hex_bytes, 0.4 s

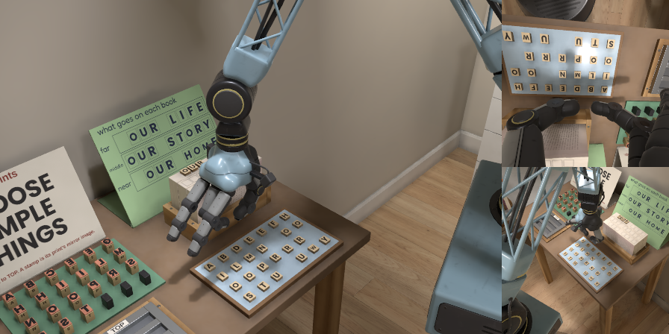R -53 721 880, -4 100 -5, -70 -6 -71, 17, tips 0 -21 158, 30 124 157, 0 19 160, -30 124 157. Camera 1608, -1 56 83, 100 2 0

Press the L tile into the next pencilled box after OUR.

9608BBA9783F808807E1B800800800800800800800800800800800800
